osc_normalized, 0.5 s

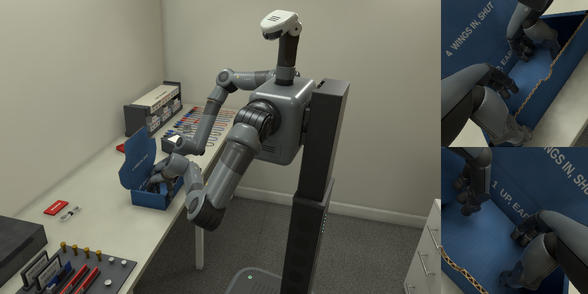R 549 34 18, -1 0 -100, 91 41 -1, 56, tips 15 12 123, 27 87 124, 6 83 124, -16 87 121. L 476 144 43, -1 0 -100, -98 19 1, 63, tips 17 -7 124, 27 -86 125, 6 -86 124, -16 -86 121. Base. Camera -250 1109 865, 39 -81 -45, -90 -44 2

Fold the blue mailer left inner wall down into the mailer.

[0.000, 0.000, 0.000, 0.000, 0.000, 0.000, -0.26, 0.000, 0.000, 0.000, 0.000, 0.000, 0.000, 0.000, 0.000, 0.000, 0.000, 0.000, 0.000, -0.078, 0.101, -0.097, -0.004, -0.009, -0.098, -0.28, 0.000, 0.000, 0.000, 0.000, 0.000, 0.000, 0.000, 0.000, 0.000, 0.000, 0.000, 0.000, 0.000, 0.000, 0.000]
